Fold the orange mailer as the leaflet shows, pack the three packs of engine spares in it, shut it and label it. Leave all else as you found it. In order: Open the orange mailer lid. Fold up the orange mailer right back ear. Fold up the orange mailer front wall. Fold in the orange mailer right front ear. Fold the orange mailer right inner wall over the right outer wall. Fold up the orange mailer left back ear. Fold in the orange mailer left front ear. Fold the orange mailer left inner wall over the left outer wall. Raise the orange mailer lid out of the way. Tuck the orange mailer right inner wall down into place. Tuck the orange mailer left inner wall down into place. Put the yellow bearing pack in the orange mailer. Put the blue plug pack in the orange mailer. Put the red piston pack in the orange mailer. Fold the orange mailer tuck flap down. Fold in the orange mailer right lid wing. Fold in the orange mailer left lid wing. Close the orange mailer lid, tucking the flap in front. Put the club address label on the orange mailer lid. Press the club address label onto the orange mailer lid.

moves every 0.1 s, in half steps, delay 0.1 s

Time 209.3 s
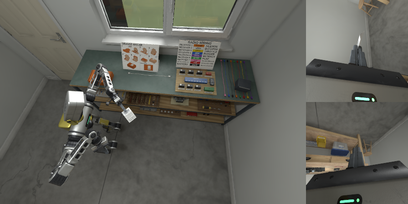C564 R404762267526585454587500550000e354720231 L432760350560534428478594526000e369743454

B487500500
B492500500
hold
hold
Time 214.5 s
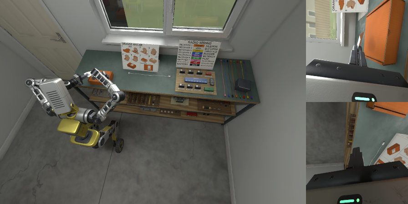C564 R387765433519596522475483595000e425724368 L326765456550532581483595474000e223733412

R470512587509522550500 L557520522505446496500
R471514587509520550500 L556526520506452498500
R470512589509520550500 L556536520504468499500
R470510589507520550500 L559546523502486499500e591524512
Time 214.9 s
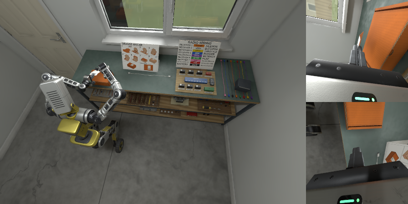C564 R380768452486595527499473596000e425730376 L339770460517528595495596473000e260728422

R477506566507516538500 L541538519
R491502529504508518500 L518518508
hold
hold
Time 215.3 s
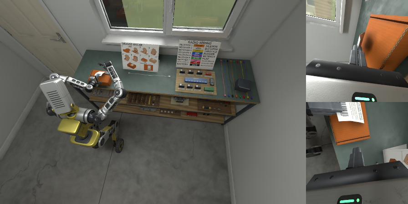C564 R377769463468589532515471595000e424736382 L346776464514527595496596473000e273733424

R495502504501500497500 L500500500
R472510523500502489500
R446520545501506480500e438474546 L500502500
R433526556504508475500 L500520500
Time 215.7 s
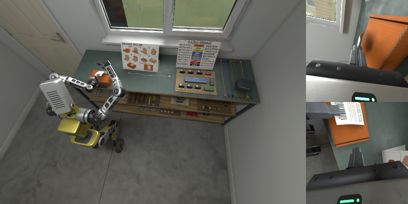C564 R373771466474591533514470594000e422735384 L346776464514527595496596473000e273733424

R434526558504508475500 L501540497
R435526557502508476500 L500544494
R434528553503508478500 L498538488
R432538541504506482500 L497534486
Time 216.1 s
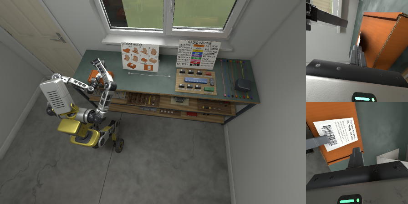C564 R358777479493593535514466593000e402731397 L346784463514527595496596473000e275736425

R438548528502504489500 L500532487
R463552515 L499520492
R489550506
R500540500
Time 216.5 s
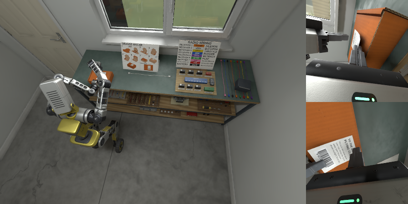C564 R347787484501593536513464592000e388735405 L345789461514527595496596473000e277739426

R500530500 L500498500500500500510
R500516500 L500496500500500500509
R500510500500500500500 L501496497
L497494480
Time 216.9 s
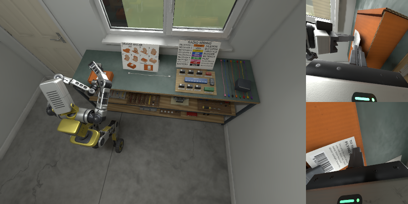C564 R347791484500593537514463592000e389737405 L346789461514527595496596473000e277739426

L494490460498500501500
L490494448488500502492
L485508452478500504500
L486528467478500504500
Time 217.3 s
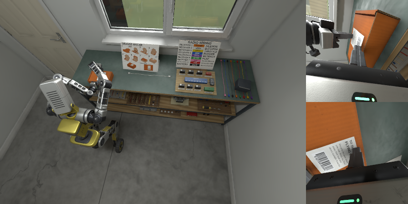C564 R347791484500593537514463592000e389737405 L344788452514533593495594468000e277737426

L492544484484500503500
L499544503492500501500
R501510497 L502536516e510514503
R498512484496500499500 L501522515e503508503
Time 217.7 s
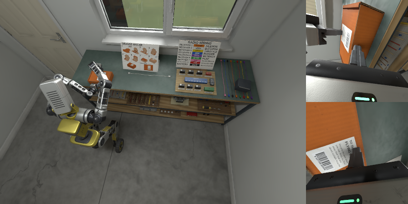C564 R347791484500593537514463592000e389737405 L342796449514542590494591458000e276740427

R496512465492500501500 Le502500499
R493514451487500500500e513486489
R492516448485500501500e513488489
R492516448486500503500e514490491
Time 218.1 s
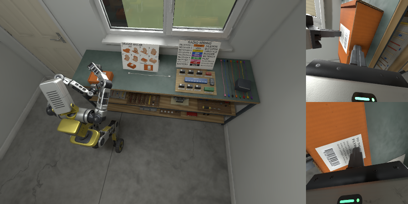C564 R347791478501594534514466593000e391734403 L342798450514542590494591459000e277740427

R492516448484500503500e514492491
R491516446484500502500
R491516446484500502500
R491516446484498502500
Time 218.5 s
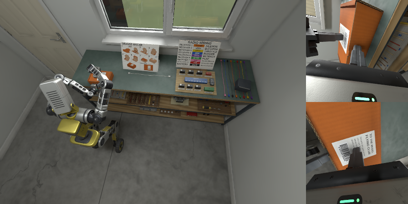C564 R345792469499596528514473595000e394731401 L342798450514542590494591459000e277740427

R493516450486498503500
R494516464488500502500
R497514480
hold
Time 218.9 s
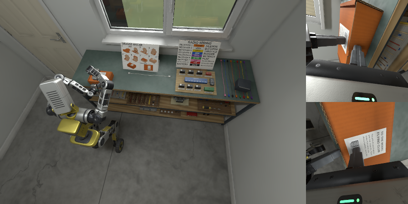C564 R344792462498597523514478596000e396730399 L342798450514542590494591458000e277741427

hold
R503480490496500499540 L497456499
R511452488496496499540 L490418495497500503500
R533446484496482495540 L470422504485512516500
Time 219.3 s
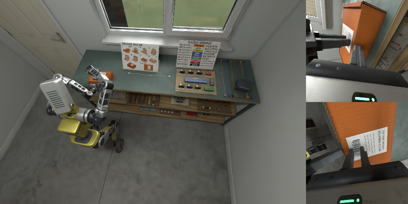C564 R345789461498598521514479597033e396730399 L342792449513542590494591458000e276739427

R557462480495468487520 L449452518471526532500
R567476480495460485500 L435468527463532539500
R572480476495460485500e542494470 L431474527462534541500
R574482476497460484500 L427478528462536541500
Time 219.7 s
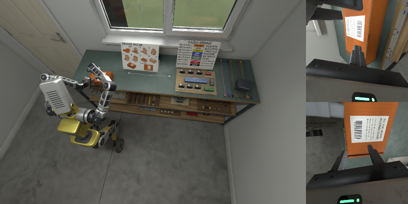C564 R357781457502598518488483598060e403728394 L330781453516565575465574443000e254731423

R574482476497460484500 L422480526462536541540
R573482478497460484500 L414480520463534539540
R572482476494460483500 L406482516465532538540
R572482476494460483500 L397484514467530537532
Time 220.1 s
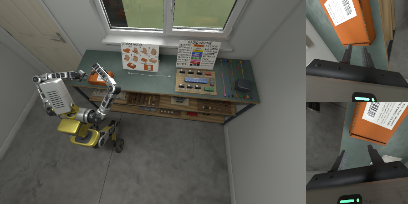C564 R373777451508598517458488590060e413728387 L312776459510586550432543440040e237732419

R573482478497462484500 L389486510467530537500
R575482478497462484500e535502462 L386486509468528535500
R568482478495462485500e530502464 L394486506471526532500
R542490487497476491500 L434492505482518521500
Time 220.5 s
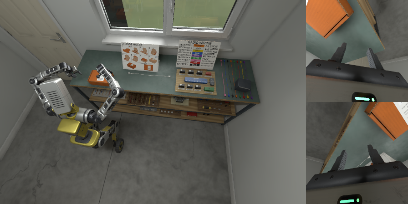C564 R389773446515597517432497573060e421729379 L288773461495596526413509451060e228735416

L477498502
L498502501499500504500
hold
R500500500
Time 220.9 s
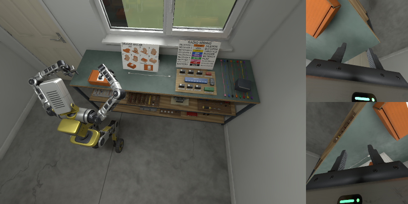C564 R393772445516597518427500568060e424729376 L283772461490597521411500455060e227735415

hold
hold
hold
hold
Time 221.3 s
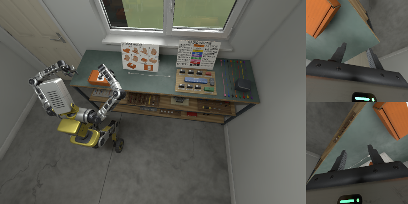C564 R393772445516597518427500569060e424729376 L283772461489597522411500455060e227735415

hold
hold
hold
hold
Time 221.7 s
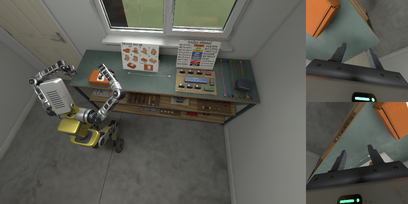C564 R393772445516597518427500569060e424729376 L283772461489597522411500455060e227735415

done
